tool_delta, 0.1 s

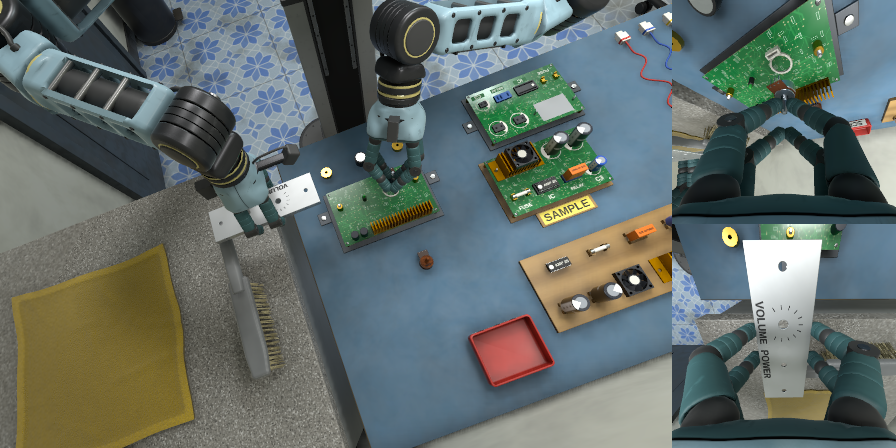R -198 538 225, 0 100 0, 34 0 -94, 50, tips 18 -34 131, 19 33 131, -19 33 131, -19 -34 131. L 10 562 272, -10 86 -50, 98 0 -20, 1, tips 19 9 131, 19 -8 131, -19 -5 131, -19 7 131. Base. Camera 660, -14 93 33, 99 14 0

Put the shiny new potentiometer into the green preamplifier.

R500500500500500500485t500514497i500478494m500477494r500524494 L506496505500501499499t500494497i500512495m500509495r500491496 B500500500
